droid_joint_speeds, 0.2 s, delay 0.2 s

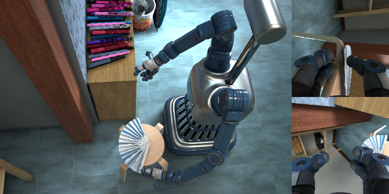R joints -73 39 -64 134 143 25 49, 484 -34 922, 73 26 -64, -64 -9 -76, 42, tips 0 -33 116, 15 32 117, -15 31 117. L joints 84 115 61 47 9 36 38, 477 405 439, 89 -29 -34, 33 -10 94, 22, tips 0 23 115, 15 -22 117, -15 -21 117. Torso joints 59. Camera 578 726 2392, -7 -39 -92, -100 8 4

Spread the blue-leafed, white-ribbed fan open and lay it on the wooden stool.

[0.00, 0.00, 0.00, 0.00, 0.00, 0.01, 0.00, 0.64, 0.000, 0.000, 0.000, 0.000, 0.000, 0.000, 0.000, 0.000, 0.000, 0.43, -0.41, -0.10, 0.94, -0.01, -0.40, 0.11, 0.77, 0.000, 0.000, 0.000, 0.000, 0.000, 0.000, 0.000, 0.000, 0.000, 0.001]
